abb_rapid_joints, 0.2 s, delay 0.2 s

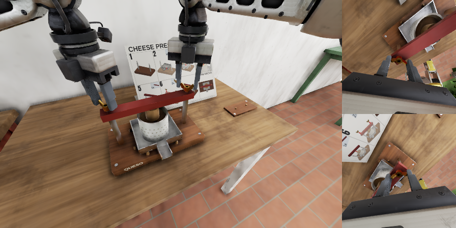R joints 114 8 -98 68 -66 94 69, 484 -6 205, 0 0 -100, -17 -99 0, 42. L joints 111 53 -85 115 -69 104 47, 365 202 205, 0 0 -100, -32 -95 0, 42. Torso joints 310. Base. Head 6 41. Camera 123 9 391, 75 8 -66, 10 -99 0
T_ROB_R: MoveAbsJ [113.9,7.9,-98.2,68.0,-66.1,94.5,68.9], vmax, fine, tool0;
T_ROB_R: g_MoveTo 42.3;
T_ROB_L: MoveAbsJ [111.2,52.7,-84.9,114.7,-68.5,104.0,46.8], vmax, fine, tool0;
T_ROB_L: g_MoveTo 42.3;
Set_torso [310.0];
Set_base [0.0,0.0,0.0];
Set_head [5.8,41.0];

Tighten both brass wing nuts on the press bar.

T_ROB_R: MoveAbsJ [116.6,7.5,-103.0,68.1,-62.2,91.6,115.2], vmax, fine, tool0;
T_ROB_R: g_MoveTo 32.4;
T_ROB_L: MoveAbsJ [107.3,52.4,-80.3,114.8,-70.2,106.2,-4.3], vmax, fine, tool0;
T_ROB_L: g_MoveTo 32.3;
